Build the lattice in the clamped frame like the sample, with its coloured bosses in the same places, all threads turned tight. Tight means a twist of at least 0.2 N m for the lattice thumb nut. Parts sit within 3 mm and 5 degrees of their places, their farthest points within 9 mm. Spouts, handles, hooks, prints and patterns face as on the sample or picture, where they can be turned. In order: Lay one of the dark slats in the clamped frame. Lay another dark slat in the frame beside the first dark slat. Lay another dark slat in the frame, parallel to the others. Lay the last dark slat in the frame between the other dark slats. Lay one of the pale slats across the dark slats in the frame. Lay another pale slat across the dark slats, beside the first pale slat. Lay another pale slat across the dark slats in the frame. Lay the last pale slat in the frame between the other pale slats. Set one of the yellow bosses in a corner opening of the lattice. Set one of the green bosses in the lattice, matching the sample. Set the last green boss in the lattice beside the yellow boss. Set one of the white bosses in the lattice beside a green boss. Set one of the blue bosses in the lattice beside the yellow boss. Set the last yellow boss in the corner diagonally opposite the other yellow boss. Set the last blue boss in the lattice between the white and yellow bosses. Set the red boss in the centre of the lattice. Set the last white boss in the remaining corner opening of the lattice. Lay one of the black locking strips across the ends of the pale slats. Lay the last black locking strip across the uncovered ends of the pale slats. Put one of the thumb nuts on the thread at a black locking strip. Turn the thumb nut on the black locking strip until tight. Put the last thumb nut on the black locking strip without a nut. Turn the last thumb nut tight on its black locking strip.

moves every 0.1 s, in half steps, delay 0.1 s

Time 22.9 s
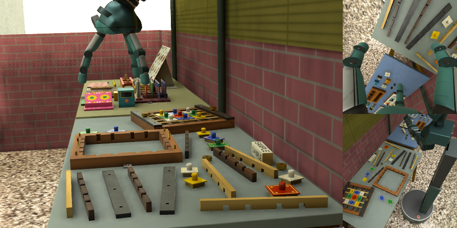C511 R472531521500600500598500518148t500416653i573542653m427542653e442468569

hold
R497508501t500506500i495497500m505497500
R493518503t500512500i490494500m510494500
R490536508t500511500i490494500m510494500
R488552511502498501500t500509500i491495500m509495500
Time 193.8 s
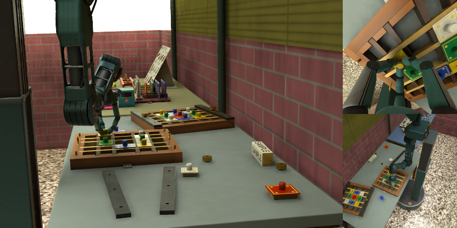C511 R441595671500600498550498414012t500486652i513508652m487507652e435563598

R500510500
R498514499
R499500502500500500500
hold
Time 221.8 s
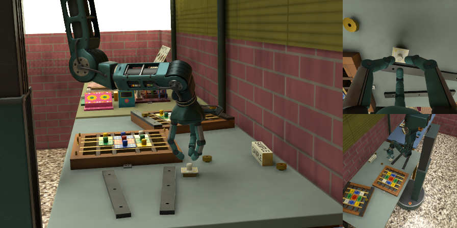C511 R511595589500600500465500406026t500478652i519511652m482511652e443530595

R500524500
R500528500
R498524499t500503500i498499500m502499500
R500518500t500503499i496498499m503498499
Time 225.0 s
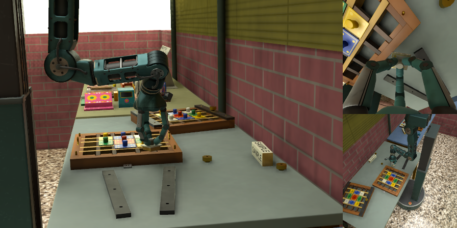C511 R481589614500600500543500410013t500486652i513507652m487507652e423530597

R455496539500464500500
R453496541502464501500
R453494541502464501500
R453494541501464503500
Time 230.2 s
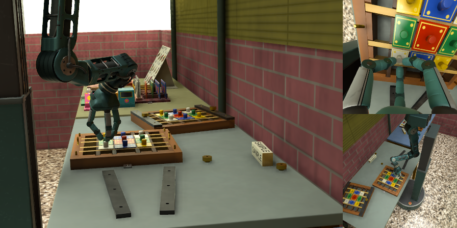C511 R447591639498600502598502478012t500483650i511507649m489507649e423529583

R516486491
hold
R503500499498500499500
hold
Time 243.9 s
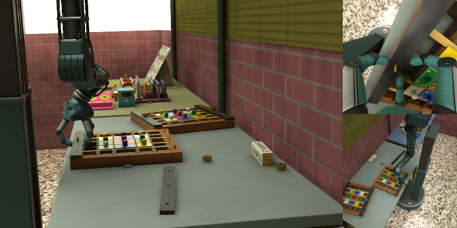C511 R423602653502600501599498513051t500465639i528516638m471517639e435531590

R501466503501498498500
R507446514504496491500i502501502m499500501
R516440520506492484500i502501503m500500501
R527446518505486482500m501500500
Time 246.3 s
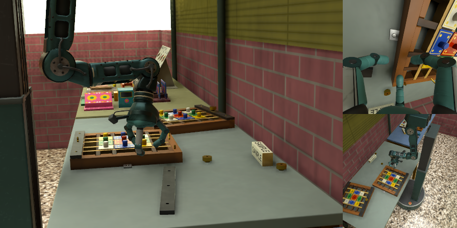C511 R480598612497596527514474595054t500465641i530518640m469518640e422530593

R538506410484466494500
R539506408484466494500
R538504407484466494500
R538504407486464493500
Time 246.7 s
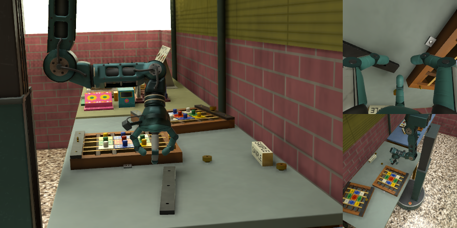C511 R488599591494599516489483598054t500465641i530518640m469518640e424530597

R538506407487464491500
R536506406487466491500
R532508408487468491500
R528512418487472491500
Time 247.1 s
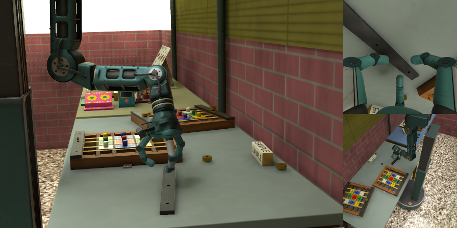C511 R495601571496600506463493593054t500465641i530517640m469518640e428530599

R524514435488476492500
R515518455492484494500
R508516474495492497500
hold
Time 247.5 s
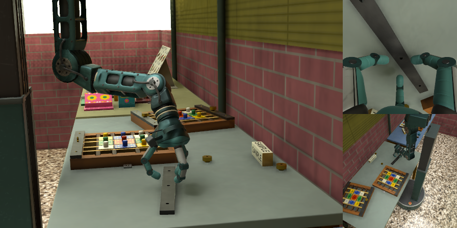C511 R498604560499600500452499588054t500465641i530517640m469518640e431531599

R503502499
hold
hold
R502512501501500498500
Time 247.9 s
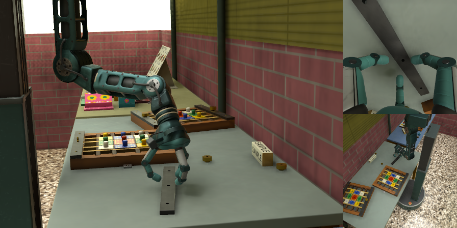C511 R498605560499600500452500588054t500465641i530517640m469518640e431531599

R503522502
R502524501
R502522501t500502497i498499496m503498496
R500518500t500502498i498499499m502499499
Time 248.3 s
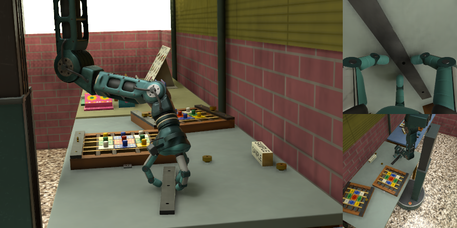C511 R499610560500600500452500588053t500465640i530517640m470517640e432531599

R500512500t500504498i495497499m505497499
R500506500t500506499i492496499m507496499
Rt500507498i491495497m509495497
Rt500505498
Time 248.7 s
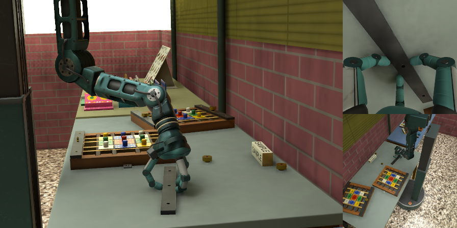C511 R499611560500600500452500588044t500470638i528516639m475515638e433531598

Rt500504497i492495496m506496496
hold
Rt500503498m505497497
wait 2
R500488500
R501474503
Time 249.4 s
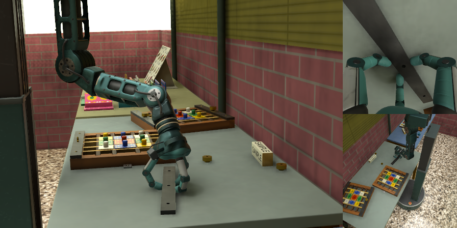C511 R499611560500600500452500588043t500471637i528516638m476514637e432531599

R501456506
R499442512
R500444529
R500454550500498500500
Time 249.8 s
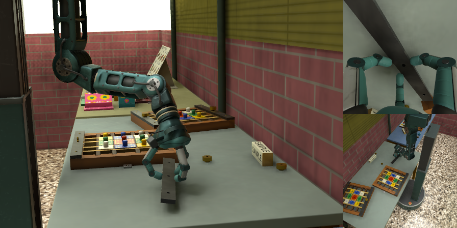C511 R499601562500600500452500588042t500472637i528516638m477513637e429531600

R502464573500496500500
R500476591500496500500
R501486599500496500500
R503492600502494501500
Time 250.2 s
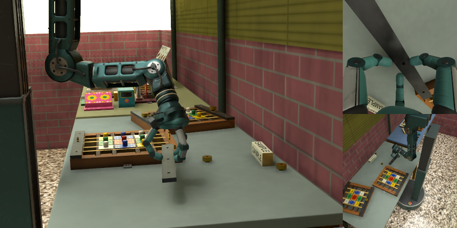C511 R499594579500600499450501586041t500472637i528516638m477513637e424530597

R503492600
R503492600503496499500
R502492602503496499500
R502494602503496499500
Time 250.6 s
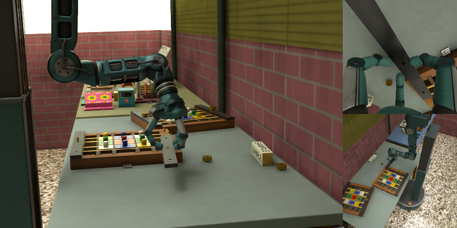C511 R499592601501600499447501584041t500472637i528516638m477513637e428530594

R503492603
R503492603502496501500
R503492603502494501500
R503492603
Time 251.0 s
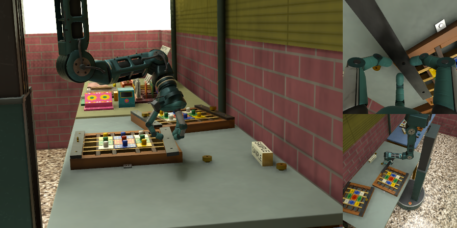C511 R499590623501600499444501583041t500472637i528516638m477513637e437531599

R502492602502496501500
R500492601502494501500
R501494599
R502498595502496501500
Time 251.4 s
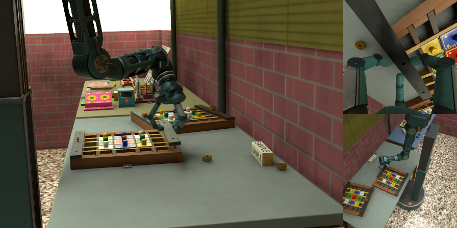C511 R499589645501600500441501581041t500472637i528516638m477513637e446529611

R501506582
R500516565500496500500
R499522540
R501522520
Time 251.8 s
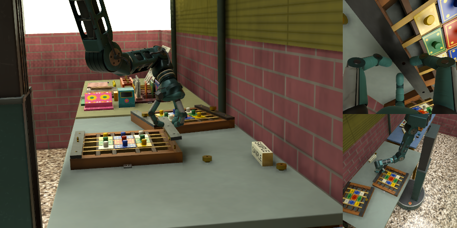C511 R499591662501600499439501579041t500472637i528516638m477513637e452526622

R501514506
hold
hold
hold
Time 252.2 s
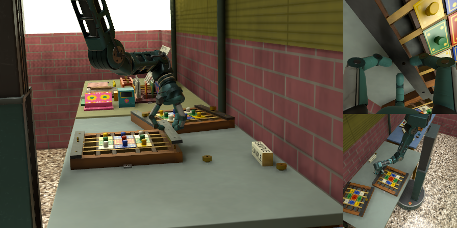C511 R499594663501600500439501579041t500472637i528516638m477513637e452525623

R500500500502500501500
R501500503506500499500
R503502507509498494500
R504502508509496494500
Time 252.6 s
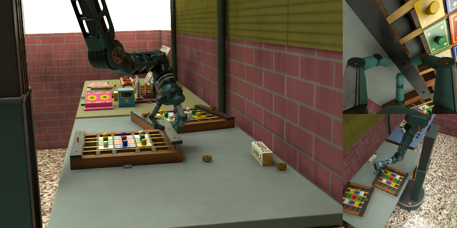C511 R500594664502600503439499579041t500472636i528516638m477513637e451526622

R503502509508498496500
R505502511506500494500
R506506509
R507510504t500505497i488493493m505497496
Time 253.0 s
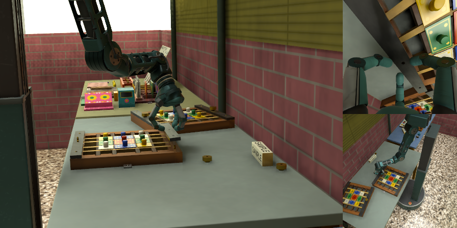C511 R500594665506600507438498578037t500473636i527516637m480512635e450526620

R507512500t500506497m505497496
R507510500t500505498i488493494
R510506499m502499499
hold
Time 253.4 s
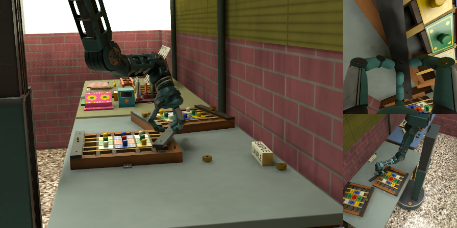C511 R499596665505600507438498578029t500479633i525515636m484509632e450526621

R504502501500500500500m500500501
hold
hold
hold
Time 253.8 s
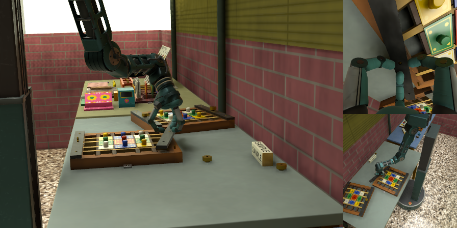C511 R498597665505600507438498579027t500480633i524514635m484509632e450526621

R507500500
hold
hold
hold
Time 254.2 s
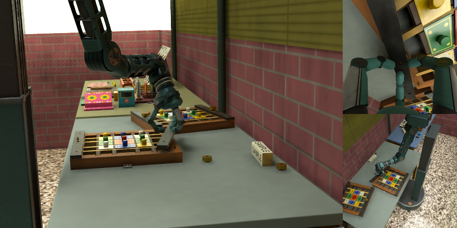C511 R498597665505600507438498579027t500480633i523514635m484509633e450526621

hold
hold
hold
hold
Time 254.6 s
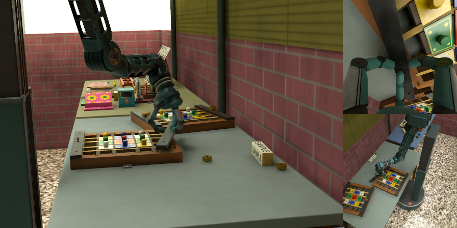C511 R498597665505600507438498578027t500480633i523513635m484509633e450526621

hold
hold
hold
hold
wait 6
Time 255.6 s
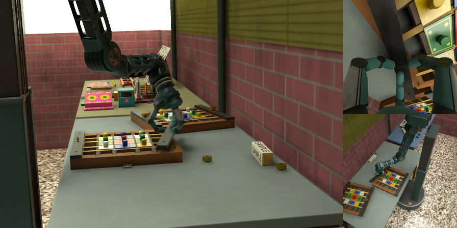C511 R498597665505600507438498578027t500480633i523513635m484509633e450526621

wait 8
R509500501500492500500
R509500501500486500500
R509500501501482498500
R507500500501480498500
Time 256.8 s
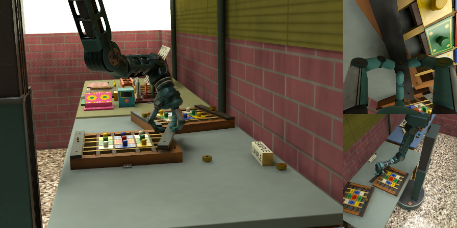C511 R498597666504600507433497574027t500480633i524514636m484509633e449527619

R507500500501480498500
R507500500501482498500
R507500500500484500500
R509500501500486500500
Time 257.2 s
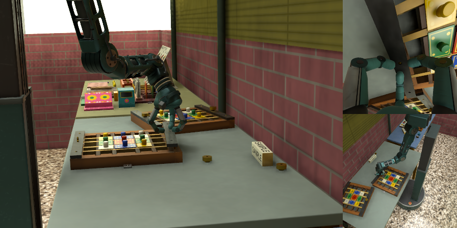C511 R498597665503600508423497564027t500480633i523513636m484509633e448528617

hold
hold
hold
hold
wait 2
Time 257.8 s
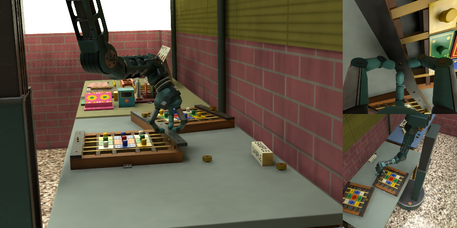C511 R498597665503600508421497561027t500480633i523514636m484509633e448528617

hold
R509500504501504498500
R509500504501508498500
R509500504501510498500
R508500503501510498500
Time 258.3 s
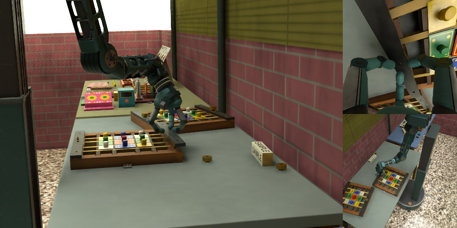C511 R498597665503600508424497565027t500480633i523513636m484509633e448528617

hold
hold
hold
R508500506500500500500
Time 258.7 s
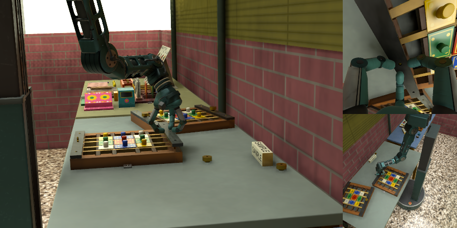C511 R498597665504600508425497567027t500480633i523513635m484509633e448528617

hold
R509502504501502498500
R508506503
R509510501
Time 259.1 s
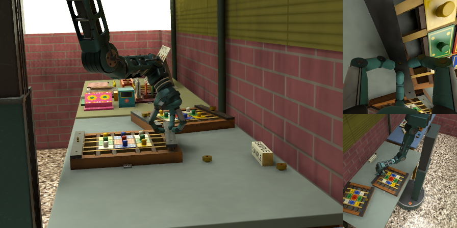C511 R498597665504600508426497567026t500480633i523513635m484509633e448527618

R509510501
R509510501
R509514501
R509518501
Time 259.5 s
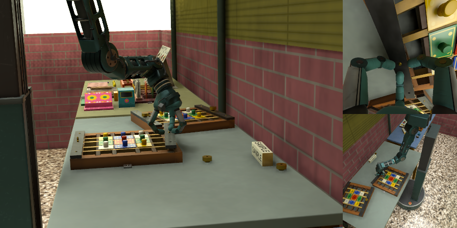C511 R498598665504600508426498567027t500480631i523513635m484509633e448527618

R504500501
Rt500499503
R508502503t500503501i490494496m503498499
hold
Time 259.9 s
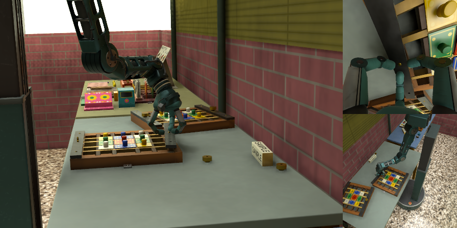C511 R498598665504600508426498567025t500480632i523513636m485509632e448527618

hold
R508502503
R511502502500498500500i490494495
R511504502500494500500
